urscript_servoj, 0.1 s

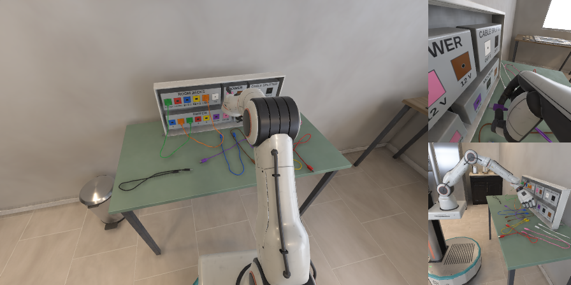R joints 0 39 84 -71 46 123, 839 -111 95, 49 6 -87, 12 -99 -1, 1, tips 24 51 154, 26 81 157, 9 65 87, -14 62 77, -32 60 71. Torso joints 461. Base. Camera 24 148 731, 71 -7 -70, -10 -100 0
servoj([-0.0040, 0.6745, 1.4698, -1.2342, 0.8101, 2.1450])
rq_move(253)
set_thumb([0.024, 0.051, 0.154])
set_index([0.026, 0.081, 0.157])
set_middle([0.009, 0.065, 0.087])
set_ring([-0.014, 0.062, 0.077])
set_little([-0.032, 0.060, 0.071])
set_torso([0.461])
set_base([0.000, 0.000, 0.0000])

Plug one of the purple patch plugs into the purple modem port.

servoj([-0.0233, 0.7222, 1.3903, -1.2293, 0.9070, 2.1199])
rq_move(255)
set_thumb([0.026, 0.062, 0.149])
set_index([0.028, 0.069, 0.150])
set_middle([0.009, 0.065, 0.088])
set_ring([-0.015, 0.063, 0.077])
set_little([-0.031, 0.060, 0.071])
